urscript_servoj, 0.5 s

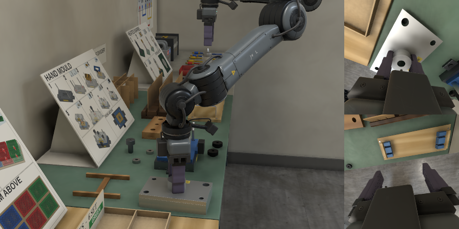R joints -30 7 -12 133 1 -103 12, 250 -200 283, 0 0 -100, 0 -100 0, 94. L joints -5 6 43 68 -21 -68 -5, 273 519 47, 0 0 -100, 30 -95 0, 41. Torso joints 727. Base. Camera 148 1473 536, 13 -94 -31, -99 -14 1
servoj([-0.5161, 0.1227, -0.2009, 2.3280, 0.0257, -1.7990, 0.2099]) # right
rq_move(0) # right
servoj([-0.0849, 0.1102, 0.7552, 1.1946, -0.3738, -1.1858, -0.0933]) # left
rq_move(145) # left
set_torso([0.727])
set_base([0.000, 0.000, 0.0000])

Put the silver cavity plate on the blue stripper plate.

servoj([-0.5143, 0.1223, -0.2018, 2.3264, 0.0255, -1.7984, 0.2107]) # right
servoj([-0.1162, 0.0158, 0.8411, 1.4974, -0.6104, -1.3982, -0.1932]) # left
rq_move(172) # left
set_base([0.000, 0.000, -0.0002])
